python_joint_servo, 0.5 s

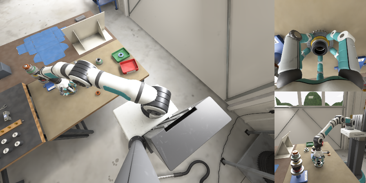R joints -40 73 47 0 60 14, 612 468 836, 0 0 -100, 90 44 0, 65, tips 0 -41 146, 39 -12 146, 24 33 146, -24 33 146, -39 -13 147. Torso joints 723. Base. Camera -8 159 1644, 32 -21 -92, -53 -85 0
arm.servo_j([-0.703, 1.275, 0.812, 0.000, 1.049, 0.245])
arm.gripper.move(0.065)
arm.move_thumb(0.000, -0.041, 0.146)
arm.move_index(0.039, -0.012, 0.146)
arm.move_middle(0.024, 0.033, 0.146)
arm.move_ring(-0.024, 0.033, 0.146)
arm.move_little(-0.039, -0.013, 0.147)
torso.move(0.723)
base.move(0.000, 0.000, 0.000)

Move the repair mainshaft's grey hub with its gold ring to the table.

arm.servo_j([-0.703, 1.176, 0.868, 0.000, 1.093, 0.245])
arm.gripper.move(0.089)
arm.move_thumb(0.000, -0.054, 0.146)
arm.move_index(0.052, -0.017, 0.146)
arm.move_middle(0.032, 0.043, 0.147)
arm.move_ring(-0.031, 0.044, 0.146)
arm.move_little(-0.052, -0.016, 0.147)
